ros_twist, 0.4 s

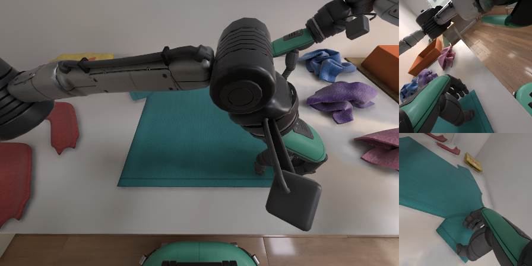R 638 -213 829, -1 0 -100, 32 95 0, 44, tips 15 17 124, 21 76 125, 4 76 125, -12 77 122, -27 79 109. L 348 -144 826, -1 -1 -100, 1 100 -1, 37, tips 15 -21 125, 21 -73 125, 4 -73 125, -12 -74 122, -28 -76 109. Base. Head 0 32. Camera 246 0 1086, 59 0 -81, 0 -100 0

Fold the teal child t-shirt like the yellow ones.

right_twist: {linear: {x: -0.002, y: 0.000, z: -0.015}, angular: {x: 0.00, y: 0.00, z: 0.00}}
right_gripper: {position: 0.044}
right_thumb: {thumb_x: 0.000, thumb_y: 0.000, thumb_z: 0.000}
right_index: {index_x: 0.000, index_y: 0.000, index_z: 0.000}
right_middle: {middle_x: 0.000, middle_y: 0.000, middle_z: 0.000}
right_ring: {ring_x: 0.000, ring_y: 0.000, ring_z: 0.000}
right_little: {little_x: 0.000, little_y: 0.000, little_z: 0.000}
left_twist: {linear: {x: 0.002, y: 0.002, z: -0.015}, angular: {x: 0.00, y: 0.00, z: 0.00}}
left_gripper: {position: 0.037}
left_thumb: {thumb_x: 0.000, thumb_y: 0.000, thumb_z: 0.000}
left_index: {index_x: 0.000, index_y: 0.000, index_z: 0.000}
left_middle: {middle_x: 0.000, middle_y: 0.000, middle_z: 0.000}
left_ring: {ring_x: 0.000, ring_y: 0.000, ring_z: 0.000}
left_little: {little_x: 0.000, little_y: 0.000, little_z: 0.000}
cmd_vel: {linear: {x: 0.000, y: 0.000}, angular: {z: 0.000}}
head: {pan: 0.00, tilt: 0.00}
